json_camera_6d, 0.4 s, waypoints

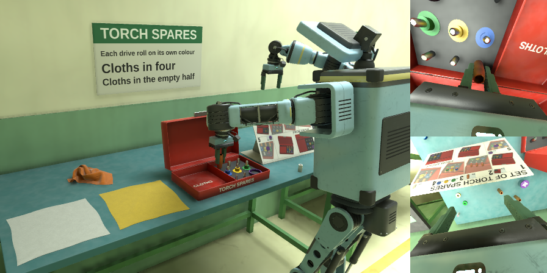R 355 -269 1765, -5 94 33, -82 16 -56, 110. L 71 113 1535, -5 95 32, -82 14 -56, 22. Base. Camera 665, 4 -95 -32
{"right": {"position": [0.355, -0.269, 1.765], "rotation": [0.576, 0.298, -0.761, -0.816, 0.155, -0.557], "gripper": 0.110}, "left": {"position": [0.071, 0.113, 1.535], "rotation": [0.572, 0.286, -0.768, -0.819, 0.145, -0.556], "gripper": 0.022}, "base": [0.000, 0.000, 0.000]}

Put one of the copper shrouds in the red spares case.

{"right": {"position": [0.355, -0.269, 1.765], "rotation": [0.576, 0.298, -0.761, -0.816, 0.155, -0.557], "gripper": 0.110}, "left": {"position": [0.070, 0.117, 1.537], "rotation": [0.572, 0.290, -0.767, -0.819, 0.146, -0.555], "gripper": 0.016}, "base": [0.000, 0.000, 0.000]}
